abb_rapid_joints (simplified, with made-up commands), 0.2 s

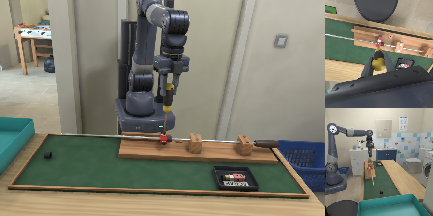R joints 0 18 73 0 90 168, 474 -1 1039, -1 0 -100, -21 98 0, 31. Torso joints 386. Base. Camera 1200 -271 1332, -86 30 -42, 29 95 8
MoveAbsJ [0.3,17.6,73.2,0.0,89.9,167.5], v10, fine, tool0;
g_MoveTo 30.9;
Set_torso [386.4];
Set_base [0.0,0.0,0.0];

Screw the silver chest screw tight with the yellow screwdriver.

MoveAbsJ [0.2,17.4,72.5,-0.1,90.8,161.4], v30, fine, tool0;
g_MoveTo 21.4;
Set_base [-0.1,-0.1,0.0];
